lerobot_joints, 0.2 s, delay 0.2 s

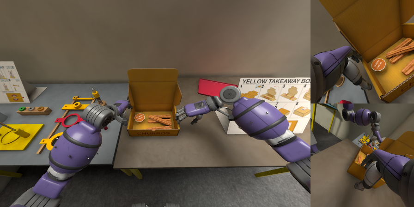R joints 51 47 -31 98 97 -75 -67, 437 -162 864, 1 20 -98, 0 98 20, 62, tips 15 9 124, 21 85 126, 4 86 126, -12 85 122. L joints 34 26 -20 122 15 -75 25, 487 139 862, 14 -7 -99, -98 14 -15, 85, tips 15 3 124, 21 -98 125, 4 -97 126, -12 -97 122. Torso joints 440. Base. Head -1 48. Camera 159 -1 1322, 66 -1 -75, -2 -100 0
{"right_j1.pos": 51.3, "right_j2.pos": 47.5, "right_j3.pos": -31.1, "right_j4.pos": 97.7, "right_j5.pos": 96.8, "right_j6.pos": -74.8, "right_j7.pos": -66.6, "right_grip.pos": 64, "right_thumb_x.pos": 14.5, "right_thumb_y.pos": 8.6, "right_thumb_z.pos": 124.3, "right_index_x.pos": 21.4, "right_index_y.pos": 84.8, "right_index_z.pos": 125.6, "right_middle_x.pos": 3.6, "right_middle_y.pos": 85.8, "right_middle_z.pos": 125.5, "right_ring_x.pos": -12.3, "right_ring_y.pos": 85.4, "right_ring_z.pos": 121.5, "left_j1.pos": 33.7, "left_j2.pos": 26.1, "left_j3.pos": -20.5, "left_j4.pos": 121.9, "left_j5.pos": 14.9, "left_j6.pos": -74.9, "left_j7.pos": 24.9, "left_grip.pos": 89, "left_thumb_x.pos": 14.8, "left_thumb_y.pos": 2.9, "left_thumb_z.pos": 124.4, "left_index_x.pos": 20.9, "left_index_y.pos": -97.8, "left_index_z.pos": 125.2, "left_middle_x.pos": 3.5, "left_middle_y.pos": -97.0, "left_middle_z.pos": 125.8, "left_ring_x.pos": -12.4, "left_ring_y.pos": -96.9, "left_ring_z.pos": 122.0, "t1.pos": 440.2, "forward.pos": 0.0, "left.pos": 0.0, "turn_left.pos": 0.0, "pan.pos": -1.1, "tilt.pos": 48.4}

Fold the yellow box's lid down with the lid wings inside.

{"right_j1.pos": 51.7, "right_j2.pos": 47.1, "right_j3.pos": -32.2, "right_j4.pos": 97.2, "right_j5.pos": 95.0, "right_j6.pos": -74.9, "right_j7.pos": -65.8, "right_grip.pos": 62, "right_thumb_x.pos": 14.6, "right_thumb_y.pos": 8.7, "right_thumb_z.pos": 124.3, "right_index_x.pos": 21.5, "right_index_y.pos": 84.8, "right_index_z.pos": 125.6, "right_middle_x.pos": 2.8, "right_middle_y.pos": 82.3, "right_middle_z.pos": 127.3, "right_ring_x.pos": -12.3, "right_ring_y.pos": 85.6, "right_ring_z.pos": 121.5, "left_j1.pos": 33.1, "left_j2.pos": 24.7, "left_j3.pos": -21.3, "left_j4.pos": 121.2, "left_j5.pos": 11.3, "left_j6.pos": -75.0, "left_j7.pos": 26.6, "left_grip.pos": 88, "left_thumb_x.pos": 14.8, "left_thumb_y.pos": 2.1, "left_thumb_z.pos": 124.4, "left_index_x.pos": 21.1, "left_index_y.pos": -95.8, "left_index_z.pos": 125.3, "left_middle_x.pos": 3.6, "left_middle_y.pos": -97.1, "left_middle_z.pos": 125.8, "left_ring_x.pos": -12.4, "left_ring_y.pos": -97.1, "left_ring_z.pos": 122.0, "t1.pos": 439.6, "forward.pos": 0.0, "left.pos": 0.0, "turn_left.pos": 0.0, "pan.pos": -1.1, "tilt.pos": 48.4}
